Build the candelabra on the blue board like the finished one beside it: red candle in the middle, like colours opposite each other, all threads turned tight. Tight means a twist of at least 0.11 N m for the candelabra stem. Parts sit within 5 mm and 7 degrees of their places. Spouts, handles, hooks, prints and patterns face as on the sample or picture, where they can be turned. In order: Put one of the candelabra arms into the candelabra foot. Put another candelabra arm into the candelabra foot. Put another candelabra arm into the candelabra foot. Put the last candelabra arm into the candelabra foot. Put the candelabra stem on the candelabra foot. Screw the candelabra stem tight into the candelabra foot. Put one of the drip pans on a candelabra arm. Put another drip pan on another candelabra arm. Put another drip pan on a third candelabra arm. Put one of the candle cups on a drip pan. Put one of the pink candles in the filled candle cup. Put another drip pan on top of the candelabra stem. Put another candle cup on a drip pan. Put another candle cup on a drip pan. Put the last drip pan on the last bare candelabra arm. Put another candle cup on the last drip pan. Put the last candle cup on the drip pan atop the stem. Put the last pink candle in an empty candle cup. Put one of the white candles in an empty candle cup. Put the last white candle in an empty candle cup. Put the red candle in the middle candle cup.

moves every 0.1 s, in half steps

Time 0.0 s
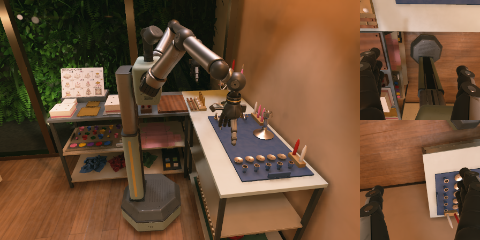C529 R553623450500600500493500600126t500425645i523574647m500574647r477574647e502535515 L528619640500600500507499400126t500576645i523426647m500426647r477426647e485537705

R497498503 L497500503
B500500498
B502499491
L497498501 B504498483
B505497474
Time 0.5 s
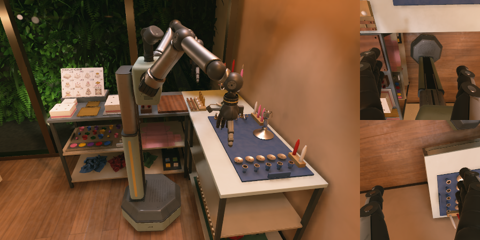C529 R548623446500600500497500600126t500425645i523574647m500574647r477574647e500535513 L531619637500600499503499400126t500576645i523426647m500426647r477426647e489537703

B507495466
B509494458
B510494451
B510493445
B512492438
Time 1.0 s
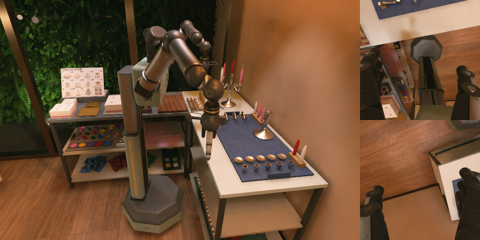C529 R523623424500600500515500599126t500425645i523574647m500574647r477574647e489535500 L541619615500600499485499401126t500576645i523426647m500426647r477426647e510537689

B513491432
B514490429
B515489425
B515490423
R497498501 B516489419
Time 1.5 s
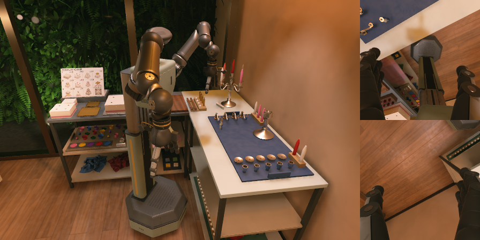C529 R477623400500600500543500590126t500425645i523574647m500574647r477574647e467535483 L548619578500600500458500409126t500576645i523426647m500426647r477426647e539537659

B516489419
B516489418
B515489420
B515489423
B515490423
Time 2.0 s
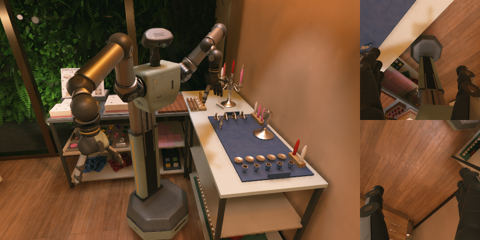C529 R422623390500600500568500573126t500425645i523574647m500574647r477574647e437535472 L544619538500600500432500427126t500576645i523426647m500426647r477426647e559537618

B514491428
B513491432
B512492438
B511493443
B510493450
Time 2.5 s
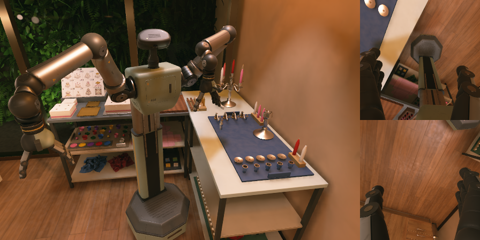C529 R379623394501600500584500555126t500425645i523574647m500574647r477574647e412535470 L532619509500600500416500445126t500576645i523426647m500426647r477426647e567537581

B509494458
B507496465
B505497473
B504498482
B502499490
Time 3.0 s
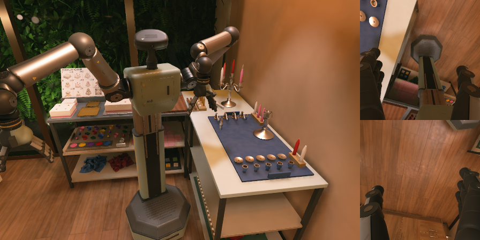C529 R360623400501600500589500545126t500425645i523574647m500574647r477574647e400535472 L525619497500600500411500454126t500576645i523426647m500426647r477426647e567537563

hold
hold
hold
hold
hold
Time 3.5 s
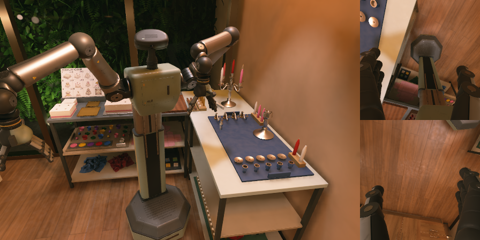C529 R360623400500600500589500545126t500425645i523574647m500574647r477574647e399535472 L525619497500600500411500454126t500576645i523426647m500426647r477426647e567537562

R501502503 L501504503
R500514504e501520498 L500516504e499518497
R500530504e499538497 L500532504e499536497
R501544503e499546497 L500544504e500546496
R501544503e500544496 L501546503e501544496
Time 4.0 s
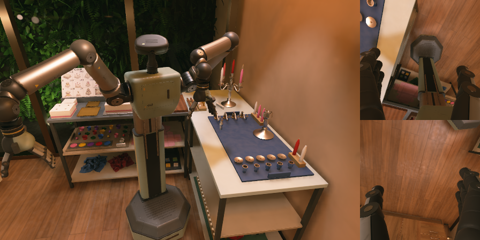C529 R360631400500600500589500545126t500425645i523574647m500574647r477574647e399542472 L525627497500600500411500455126t500576645i523426647m500426647r477426647e567543562

R501540503e501544496 L501542503e501542498
R500528504e499540502 L501530503e496538500
R502512505 L500514504
hold
hold
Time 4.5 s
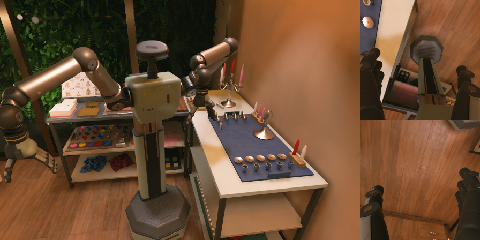C529 R360636400500600500589500545126t500425645i523574647m500574647r477574647e399549472 L525632497500600500411500454126t500576645i523426647m500426647r477426647e567551562

hold
hold
hold
Li500496498r500496498
Li500487494r500487494
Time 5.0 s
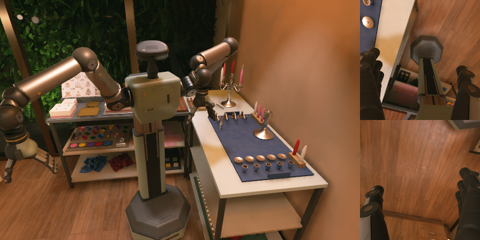C529 R360637400500600500589500545126t500425645i523574647m500574647r477574647e399549472 L525633497500600500411500454126t500576645i523424646m500426647r477424646e567551562

Li500481490r500481490
Li500477486r500477486
Li500483488r500483488
Li500490492r500490492
hold
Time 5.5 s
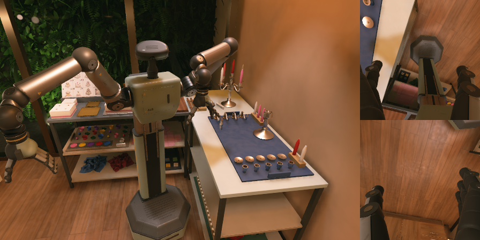C529 R360637400500600500589500545126t500425645i523574647m500574647r477574647e399549472 L525633497500600500411500454126t500576645i523399630m500426647r477399630e567551562

hold
L511500500498498499500t500498500m500502500
L521500495496494500500t500495500m500505500
L538500489492488499500t500492500m500508500
L558502481488484498500t500490500m500509500
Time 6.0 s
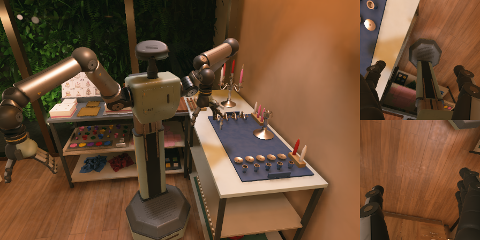C529 R360637400500600500589500545126t500425645i523574647m500574647r477574647e399549472 L531633494500600495414498449119t500569645i523398629m500433647r477398629e569552563

L576504473485480499500t500490500m500510500
L589506467484476498500t500491500m500510500
R501498503 L594506465482474497500t500493500m500511500
L594506467482472497500t500494500m500510500e523522517
L594506467484472498500t500494499m500504499
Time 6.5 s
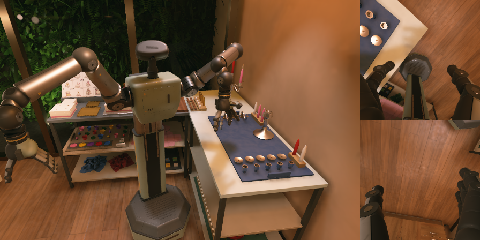C529 R360637400500600500589500545126t500425645i523574647m500574647r477574647e399549472 L556635484504598481429490431091t500558646i523398629m500449647r477398629e577559569

L594506467484472498500t500493499m500503500
L594508467484472496500t500501500m500506500
L594508467484474496500t500491501i500504503m500523499r500504503
L595508467484474498500t500501500i500499500m500499500r500499500
L595508467482472496500t500497499m500494500
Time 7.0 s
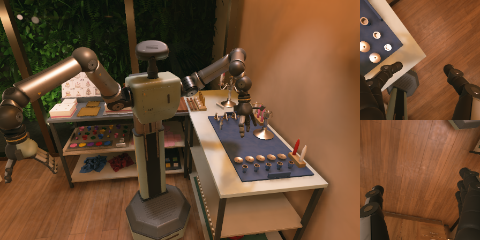C529 R360637400500600500589500545126t500425645i523574647m500574647r477574647e399549472 L583637474512594469448479417076t500552646i523399630m500458647r477399630e583566571

L593508468484472496500t500497499m500492500e519530490
L592508470484472496500t500498500m500495500e518532485
L594510471484472496500e514526484
L594510471484474496500e514530480
L594510471484474496500e515536476
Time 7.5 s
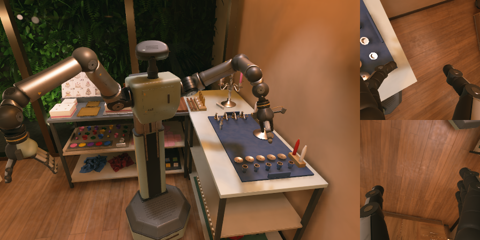C529 R360637400500600500589500545126t500425645i523574647m500574647r477574647e399549472 L609640465524589461471469410083t500551645i523398629m500451647r477398629e587574568

L594510471485472494500e512532473
L596510472485472494500e512534468
L593512473485474494500e509532465
L593514473485474494500
L593510473486472493500
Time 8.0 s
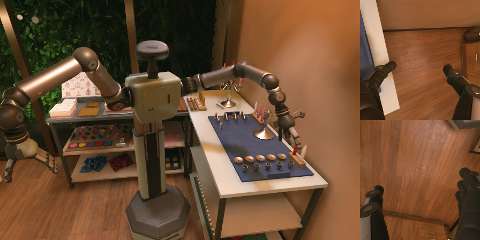C529 R360636400500600500589500545126t500425645i523574647m500574647r477574647e399549472 L637644456538583458493457410083t500551645i523398629m500451647r477398629e590582560

L595512474486472493500
L593512475486474491500e498538448
L590512476485474490500
L588514477485474490500
L569508481488480491500
